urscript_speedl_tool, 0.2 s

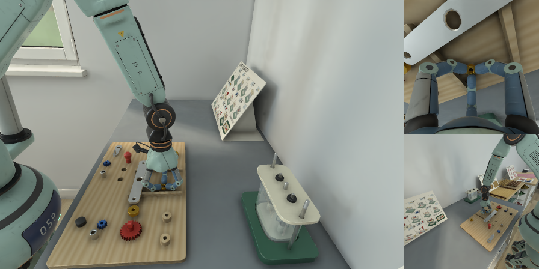R -98 476 501, 1 100 1, 82 -1 57, 16, tips 0 -17 132, 13 7 132, -13 8 133. Base. Camera 492, 2 49 87, 100 -4 0

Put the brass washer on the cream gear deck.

speedl(in_tool([0.000, 0.000, 0.000, 0.00, 0.00, 0.00]), a=5)
rq_move(253)
set_thumb([0.000, 0.013, -0.009])
set_index([-0.017, -0.008, -0.010])
set_middle([0.011, -0.008, -0.012])
set_base([0.000, 0.000, 0.00])
